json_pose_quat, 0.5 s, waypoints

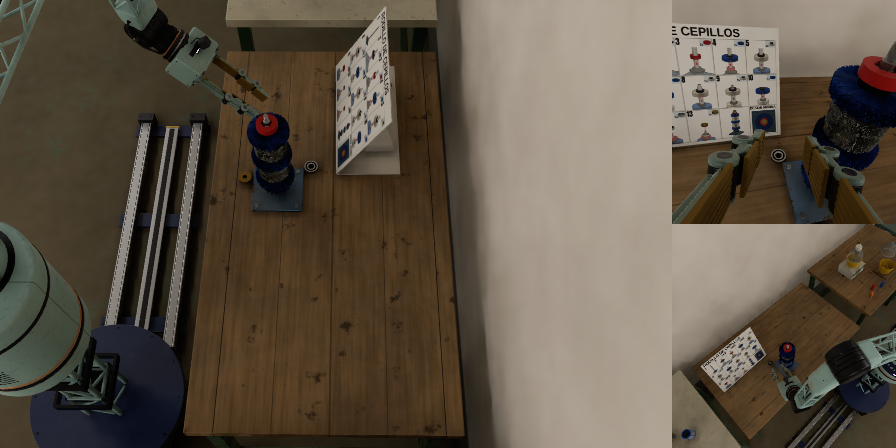R 636 -515 253, -26 -76 -59, -95 32 1, 50. Base. Camera -522 -760 1712, 47 1 -88, 1 -100 -1
{"arm": {"position": [0.636, -0.515, 0.253], "rotation": [0.372, 0.523, -0.722, 0.260], "gripper": 0.050}, "base": [0.000, 0.000, 0.000]}

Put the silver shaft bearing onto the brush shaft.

{"arm": {"position": [0.632, -0.627, 0.117], "rotation": [0.385, 0.453, -0.771, 0.227]}}
